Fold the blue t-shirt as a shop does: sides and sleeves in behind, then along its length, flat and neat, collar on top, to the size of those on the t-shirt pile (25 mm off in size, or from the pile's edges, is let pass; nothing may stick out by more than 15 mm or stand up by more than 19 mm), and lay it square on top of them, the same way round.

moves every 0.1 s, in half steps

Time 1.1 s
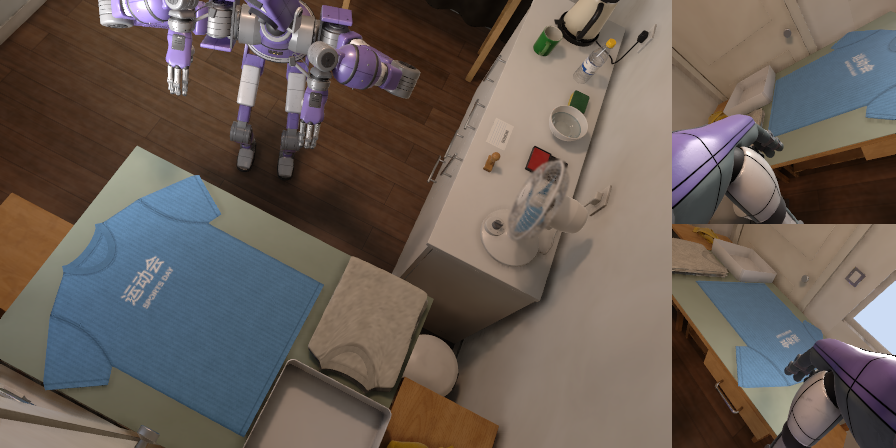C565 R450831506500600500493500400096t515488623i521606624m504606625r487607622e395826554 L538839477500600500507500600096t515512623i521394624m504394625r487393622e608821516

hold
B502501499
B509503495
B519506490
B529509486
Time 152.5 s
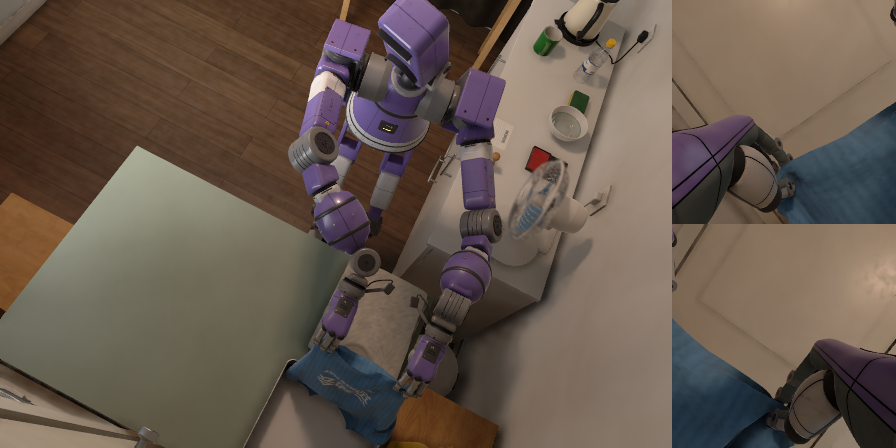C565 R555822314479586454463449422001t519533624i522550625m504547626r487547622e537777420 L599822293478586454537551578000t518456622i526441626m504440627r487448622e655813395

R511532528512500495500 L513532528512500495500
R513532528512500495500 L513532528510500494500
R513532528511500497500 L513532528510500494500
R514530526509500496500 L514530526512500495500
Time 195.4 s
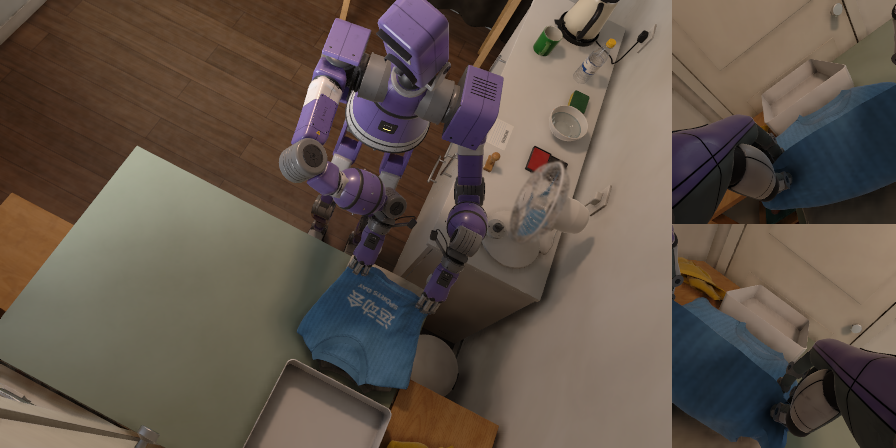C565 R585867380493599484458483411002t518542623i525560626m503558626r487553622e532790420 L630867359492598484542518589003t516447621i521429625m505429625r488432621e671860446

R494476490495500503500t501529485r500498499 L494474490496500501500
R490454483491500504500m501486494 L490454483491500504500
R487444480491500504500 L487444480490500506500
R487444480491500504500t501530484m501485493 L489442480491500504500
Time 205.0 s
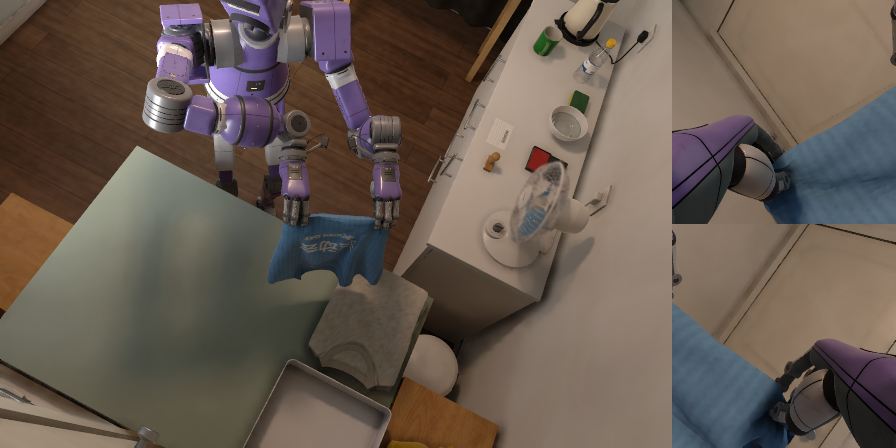C565 R531799385504582443506443418001t520542623i527558625m502557627r487551622e455754426 L581799388504582443495558582002t516446620i521428625m504429625r488432621e584839471

hold
hold
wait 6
R501502490500494500500 L498502499500494500500
R501504480500488500500 L498504501502488501500
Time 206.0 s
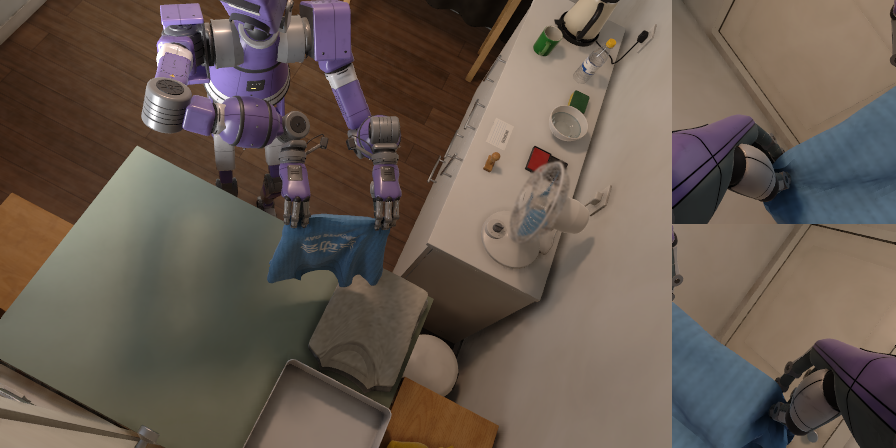C565 R532800384505582443507443418001t520542623i527558625m502557627r487551622e454754426 L581800388505582443493558581002t516446620i521428625m504429625r488432621e584839471

R499506471500484500500 L496506501502482501500
R502508468500482500500 L496506501500480500500
R503508464500478500500 L496510499500478500500
R504510462500476500500 L496510499500478500500
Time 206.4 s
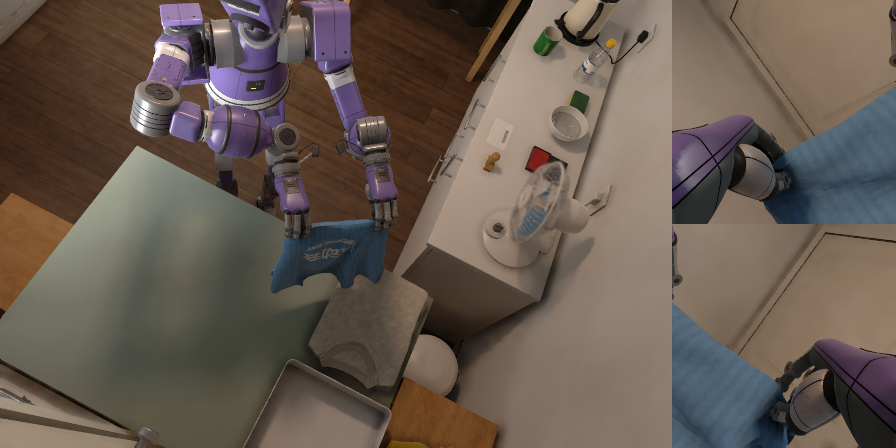C565 R533801376513582445520443420001t520542623i527558625m502557627r487550622e448757425 L580802388514582445480557580002t515446620i521428625m504429625r488431621e581840470

R505510458502474501500 L494508498500476500500
R505510456502474499500 L492510498500474500500
R508510454501472498500 L490510497502472501500
R510512453500470500500 L490512497502470501500
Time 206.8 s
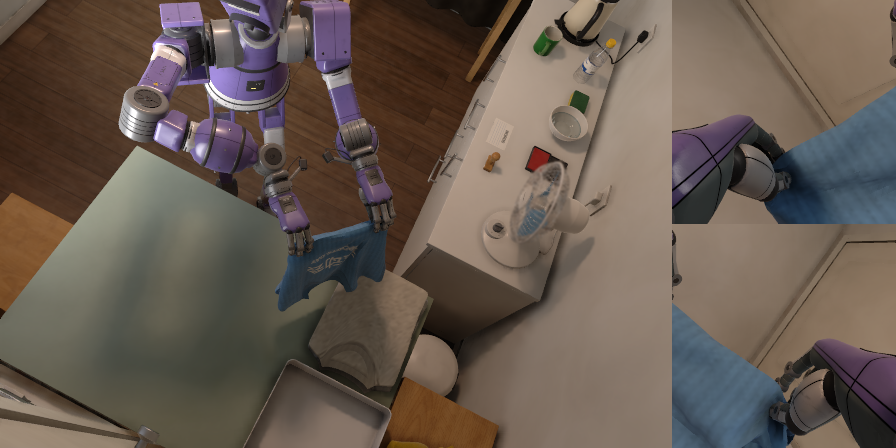C565 R535804367524583449535444425000t520542623i527558625m502557627r487550622e442761424 L579804388524583449465556575002t515446620i521428625m504429625r488431621e576841468

R511512451500470500500 L488512497502470501500
R513512452500470500500 L487514495502470499500e485492486
R513512452500470500500 L485512494501470498500e498486485
R516512453500470500500 L487512495500470500500e492486481
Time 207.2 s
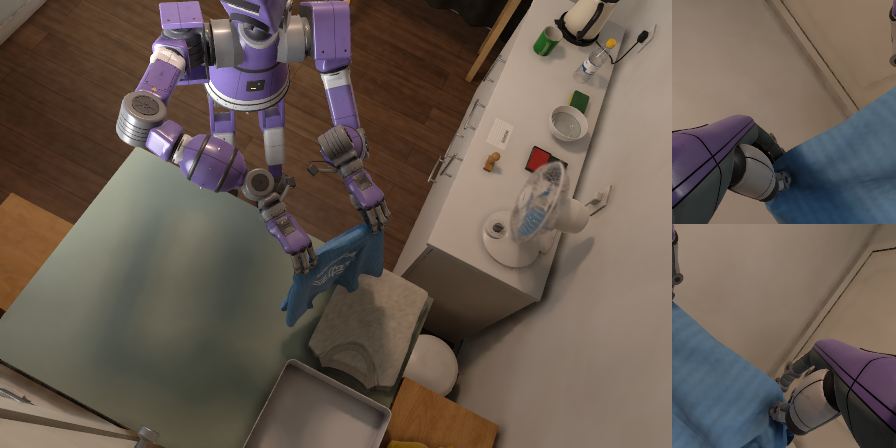C565 R538807357533583456551445434000t520542623i527558625m502557627r487550622e440765423 L577806387535583456449556565002t515446620i521428625m504429625r488431621e573839465

R518514453502470501500 L485514494501470502500
R517512457502470499500 L484510492502472501500
R517510457501470498500 L482510491500472500500
R519510459500472500500 L482512491500472500500
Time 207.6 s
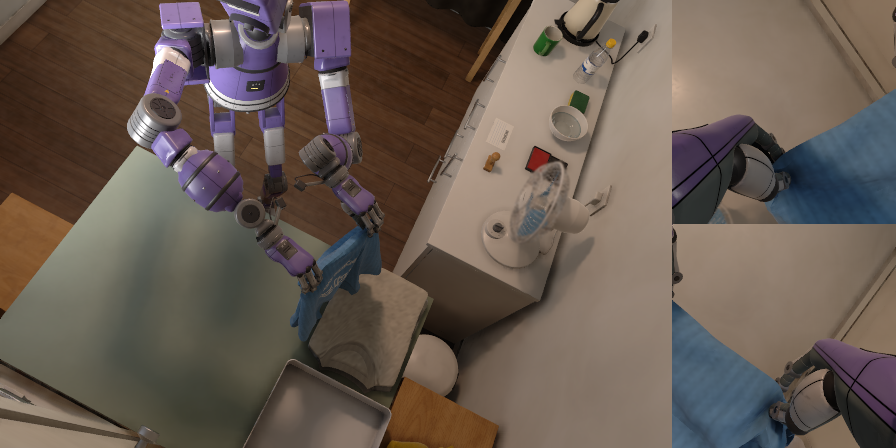C565 R542810348542584465564445446000t520542623i527558625m502557627r487550622e447765422 L574809386542583464436555554002t515446620i521428625m504429625r488431621e567837460

R520506464500474500500 L484510492500474500500e459490481
R519504468498476499500e570510500 L486510490500476500500e459490483
R516506469500478500500e557536494 L484510490500478500500
R513510472500482500500 L484508490502482501500
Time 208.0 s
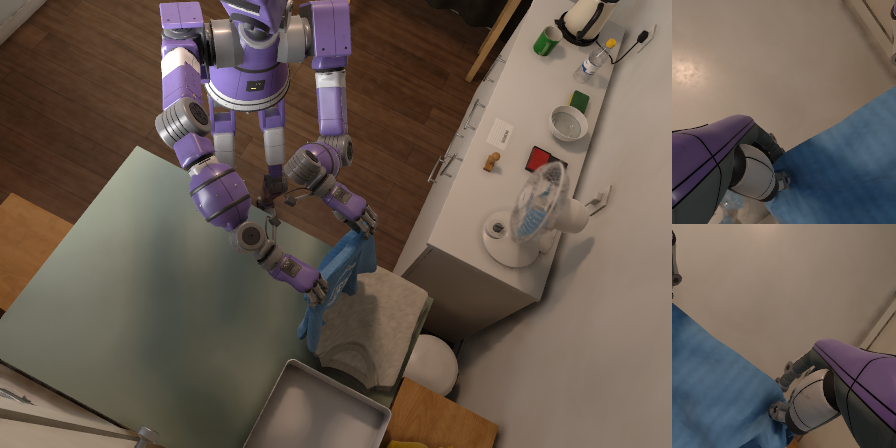C565 R545811342547584472572446457000t520542623i527558625m502556627r487550622e463765423 L571811384548583472428555542002t515446620i521428625m504429625r488431621e559835457

R512506476500484500500 L487506493502484501500
R513502483500486500500 L491504494500486500500
R508502492500492500500 L495504497500492500500
hold
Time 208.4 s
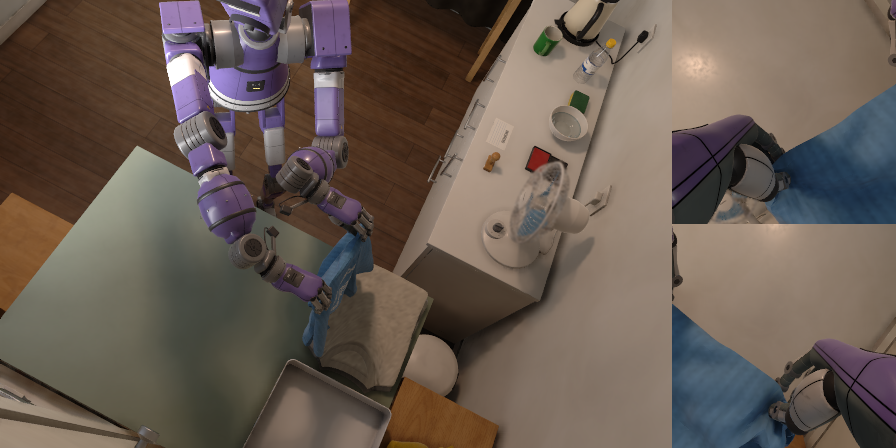C565 R548812339549584476576446463000t521542623i527558625m502556627r487550622e472776422 L569812383549584476425555537002t515446620i521428625m504429625r488431621e556833454

hold
hold
hold
hold
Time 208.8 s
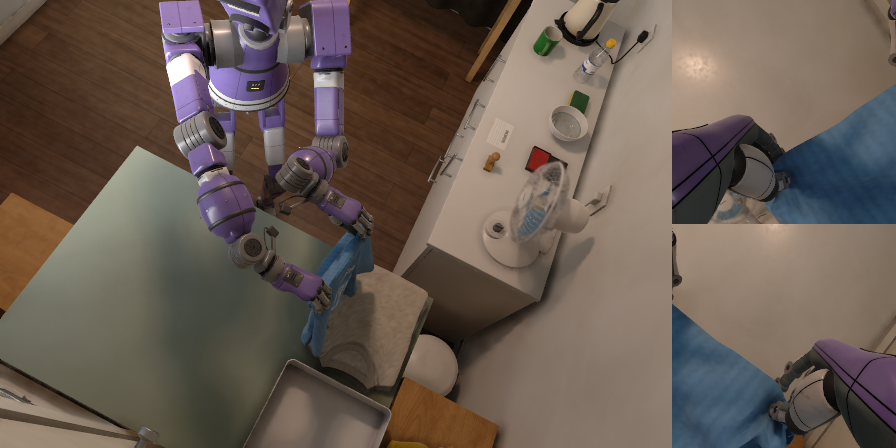C565 R548812339549584476575446463000t521542623i527558625m502556627r487550622e472776422 L569812383549584476425555537002t515446620i521428625m504429625r488431621e556833454

R500500500
hold
hold
hold
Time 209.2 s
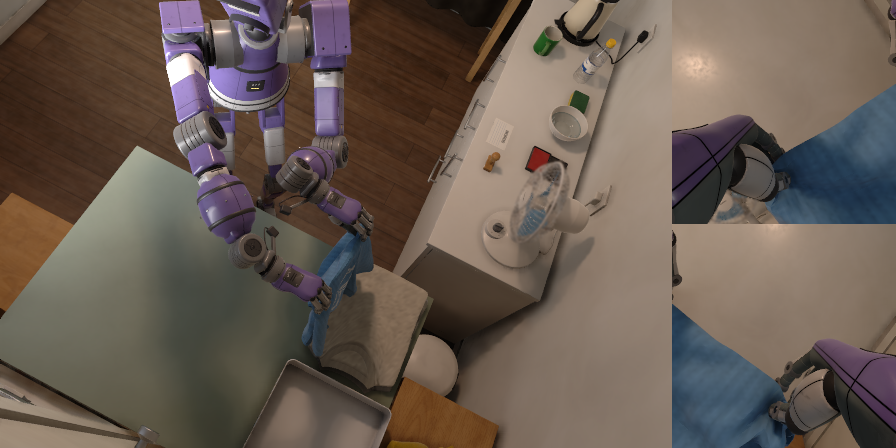C565 R548812339549584476575446463000t521542623i527558625m502556627r487550622e472776422 L569812383549584476425555537002t515446620i521428625m504429625r488431621e556833454

hold
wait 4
R488526505501498502500e478508496 L488524505501498502500
R477550510503498505500 L477550510501498504500
R470564513503500505500 L470566513502500507500e492532525
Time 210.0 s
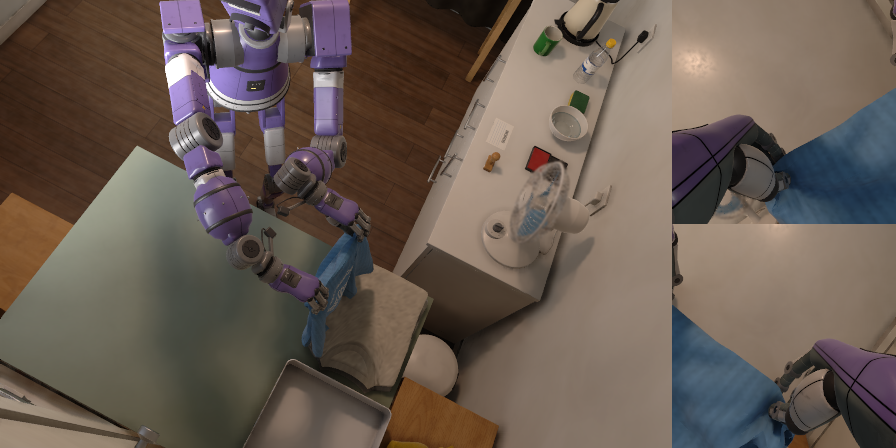C565 R545817340547585477577447463000t521542623i527558625m502556626r487550622e468777421 L567817384548585477424553537002t515446620i521428625m504429625r488431621e554836456

R472560513503500505500 L472562513502500507500e498528522
R473562516503500505500 L473562516503500505500e494528523
R473562516503500505500 L471560515503500505500e494526521
R464554518503500505500 L464554518503500505500e491522518
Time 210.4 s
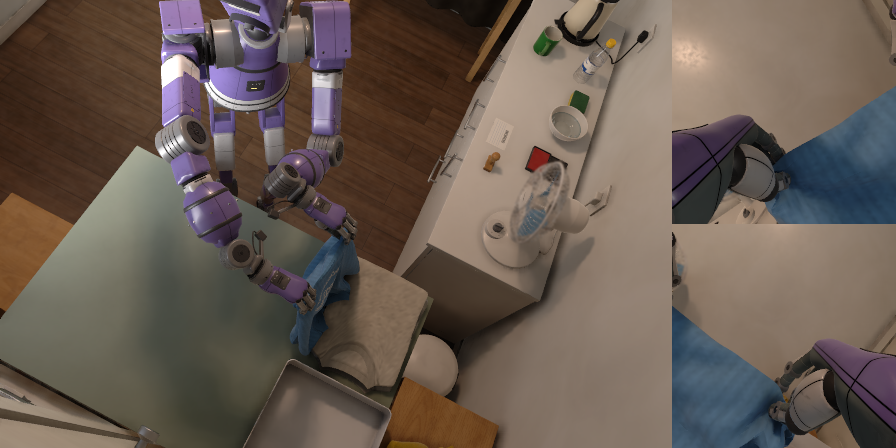C565 R539830343545587478578450462000t521542623i527558625m502556626r487550622e461779419 L561830387545587478422550538002t515446620i521428625m504429625r488431621e553842461

R458548520503500505500 L460548521503500505500e487520517
R455542521503500505500 L455544521503500505500e477520519
R455544523503498505500 L455542521503500505500e467522523
R455544523503498505500 L455544521503500505500e465524524
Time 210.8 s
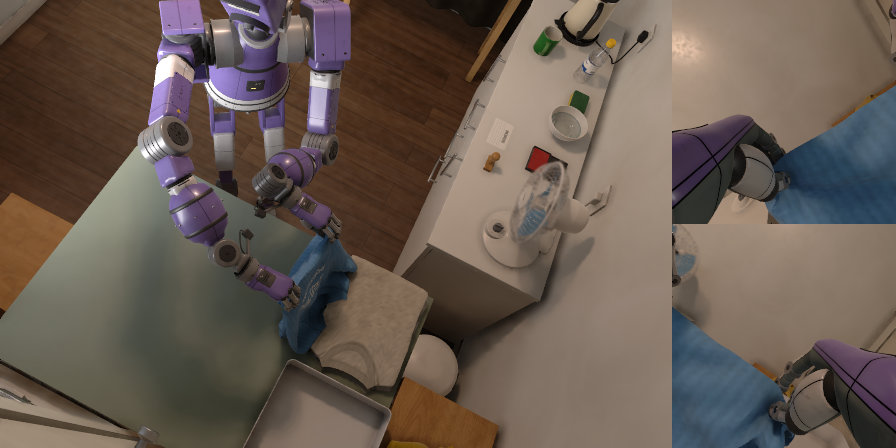C565 R530840347542589480580454461000t520542623i527558625m502556626r487550622e451780419 L552840392542589480420546539002t515446620i521428625m504429625r488431621e549846465

R455544521 L455544521503500505500e467522524
R455542521501500504500 L455544521e469520525
R455542521503500505500 L455542521501500504500e469518525
R455544523503500505500 L455544523503500505500
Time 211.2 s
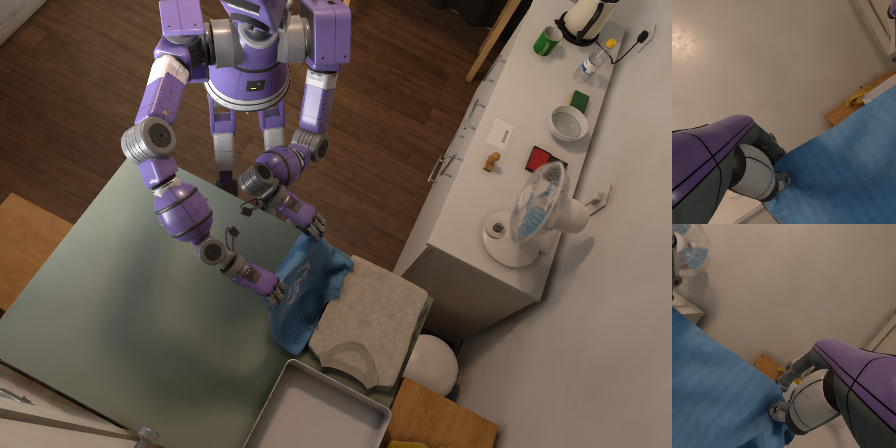C565 R521849352539590481581457461000t520542623i527558625m502556626r487550622e441782419 L542849396539590481419543539003t515446620i521428625m504429625r488431621e542851470

R455546523503500505500 L455544523503500505500
R455542521503500505500 L455542521
R455542521 L457542522501500504500
R455544521503500505500 L455544521503500505500
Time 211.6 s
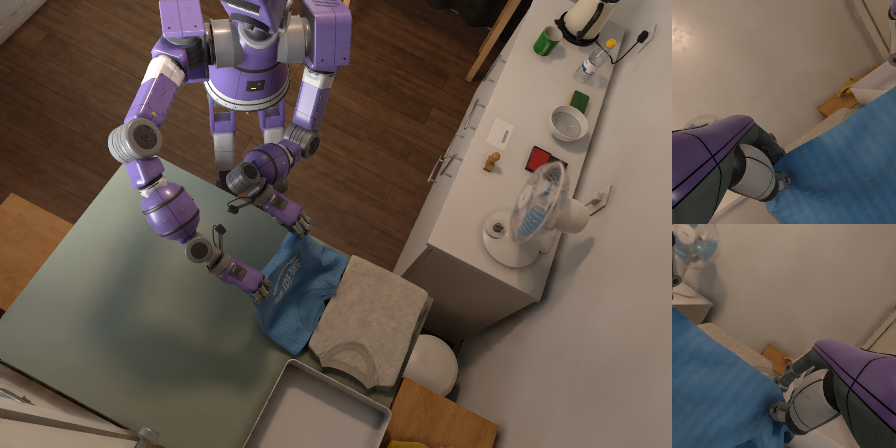C565 R511859357536592483582460460000t520542623i527558625m502556626r487550622e433786421 L533859401536591482418541540003t515446620i521428625m504429625r488431621e536854475

R457544522 L455544521503500505500
R457544522503498505500 L455542521503500505500
R455542521 L457542522503500505500e481506518
R455542521501500504500 L457542522e482504514
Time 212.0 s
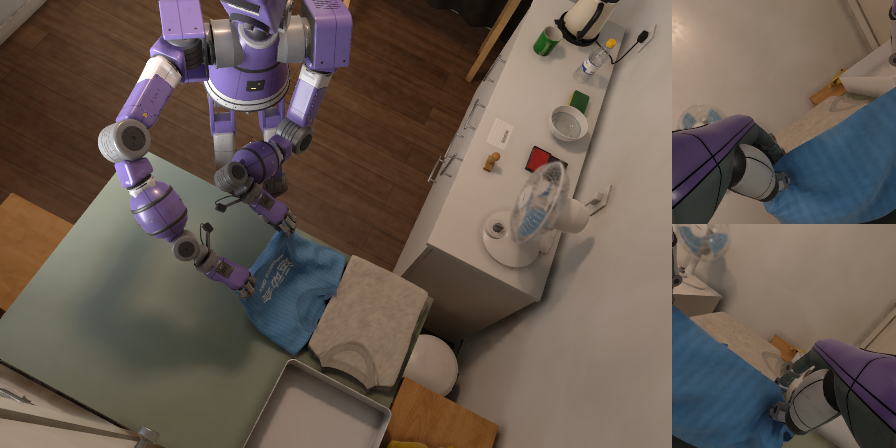C565 R502868361534593484584463460000t520542623i527558625m502556626r487550622e426790423 L523868406533593484417537541003t515446620i521429625m504429625r488431621e531855480

R457544522503500505500 L457544522501500504500e482504514
R457544522503500505500 L455544521503500505500e480504513
R455542521 L455542521503500505500e480502511
R455544523503500505500 L455544521503500505500e480500511
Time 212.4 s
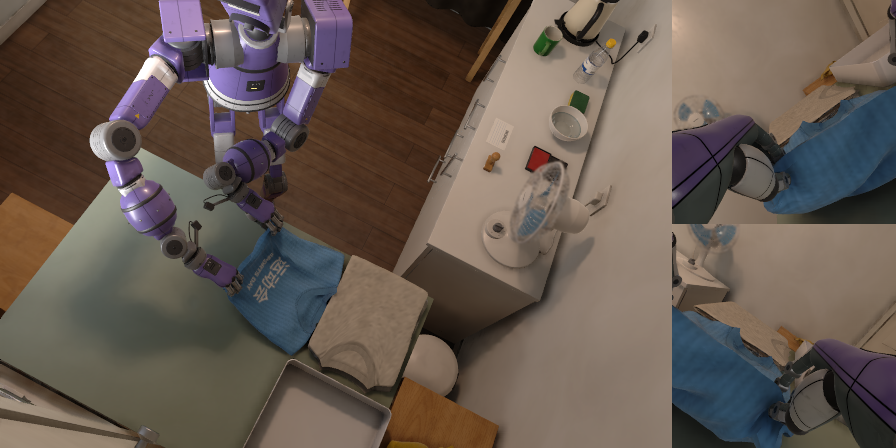C565 R492877366531594485585466459000t520542623i527558625m502556626r487550622e420795425 L514877410531594485416534541003t515446620i521429625m504429625r488431621e527856483

R455542521 L457542522503500505500e481498510
R455544521503500505500 L455544521503500505500e482496506
R455544521503500505500 L455544521501500504500e483496502
R455542521 L455542521501500504500e484494500
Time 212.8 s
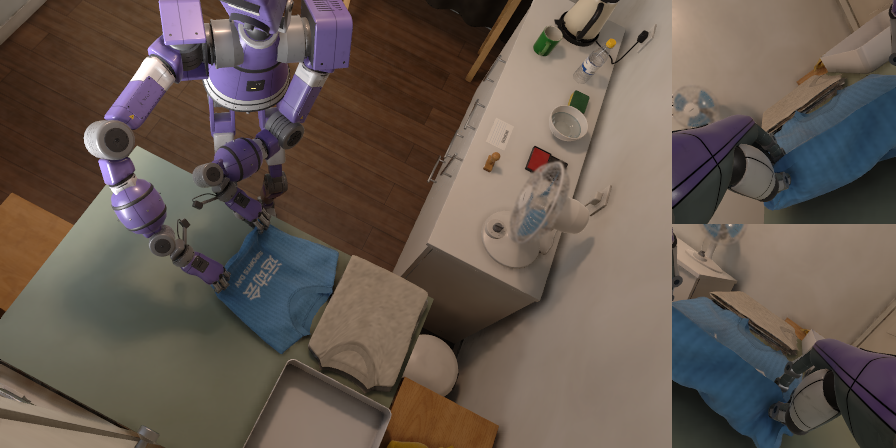C565 R483886370528595487586469459000t520542623i527558625m502556626r487550622e415799428 L504886415528595486415532542003t515446620i521429625m504429625r488431621e523856484

R455544521501500504500 L455542523503500505500e484492498
R455542521503500505500 L457542522503500505500e486490492
R460540521503500505500 L467534516503500505500e487492495
R474528514 L481518510e490496497
